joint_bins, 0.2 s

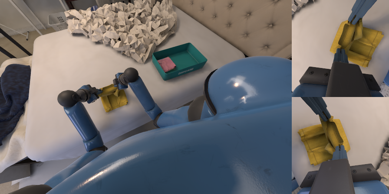R joints -17 12 127 13 -100 -59, 528 -25 132, 51 39 -77, 86 -22 46, 4. L joints -6 10 129 21 -103 -67, 526 93 133, 51 -40 -76, -86 -21 -46, 3. Torso joints 457. Base. Camera 88 -29 680, 42 -22 -88, -45 -89 0

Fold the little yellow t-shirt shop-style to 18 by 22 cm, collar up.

124 114 131 123 141 122 10 126 113 131 125 140 119 3 128 128 128 128
